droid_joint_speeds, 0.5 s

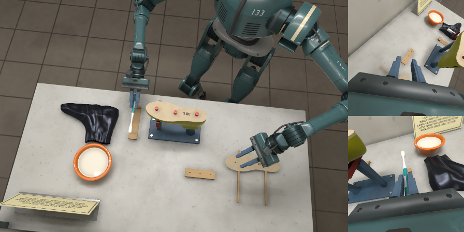R joints 21 44 -36 103 -140 33 9, 565 -192 118, 76 43 -48, 49 -87 1, 12. L joints 70 71 -68 102 -89 51 -8, 552 302 262, 57 -41 -71, -58 -81 1, 28. Torso joints 445. Base. Camera 927 213 1346, -32 -18 -93, -57 82 4

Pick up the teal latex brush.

[0.00, 0.01, 0.00, 0.00, 0.01, 0.00, 0.00, 1.00, 0.00, -0.01, 0.00, 0.00, 0.00, 0.00, 0.00, 0.75, 0.000, 0.002, -0.002, 0.000]
